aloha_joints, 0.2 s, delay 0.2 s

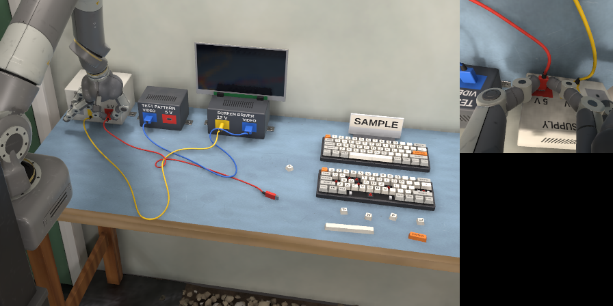R joints 16 45 25 110 -68 19 -45, 656 51 874, 33 4 -94, -16 99 -1, 9, tips 0 -7 175, 30 126 155, 0 26 178, -30 117 162. Torso joints 814. Camera -732 -653 1822, 79 20 -58, 24 -97 0
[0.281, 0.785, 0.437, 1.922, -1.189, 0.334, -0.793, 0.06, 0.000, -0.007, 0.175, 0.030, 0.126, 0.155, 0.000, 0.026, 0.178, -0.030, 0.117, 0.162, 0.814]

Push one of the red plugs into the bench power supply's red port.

[0.282, 0.809, 0.447, 1.879, -1.180, 0.353, -0.818, 0.00, 0.000, 0.010, 0.167, 0.030, 0.126, 0.155, 0.000, 0.001, 0.168, -0.030, 0.119, 0.161, 0.814]
